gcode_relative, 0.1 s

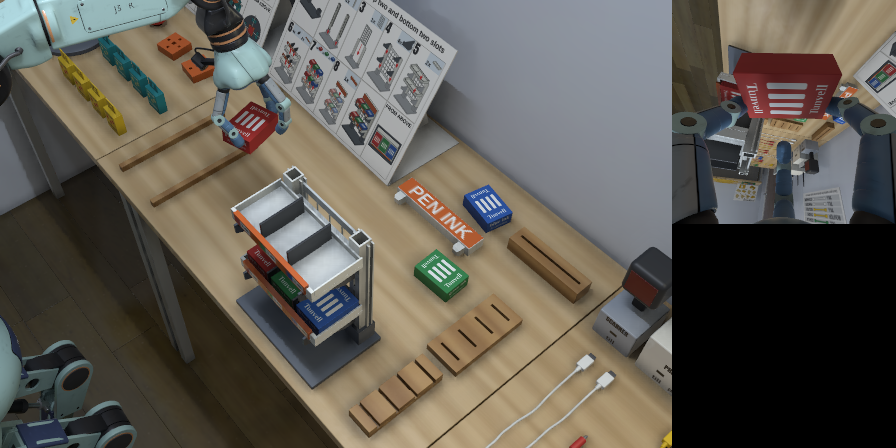R 530 -218 1134, 6 -36 -93, 97 -18 14, 73, tips 0 -49 147, 44 29 147, -27 16 144. Base. Camera 34 -1020 2062, 39 48 -79, 77 -64 -1

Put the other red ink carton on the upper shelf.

G91 G1 X-14.6 Y-20.9 Z11.5 A0.3 B-0.3 C-3.0 S55.7
M100 (thumb) 0.0 -2.5 0.6
M100 (index) 3.1 1.6 1.4
M100 (middle) -3.0 1.6 1.1
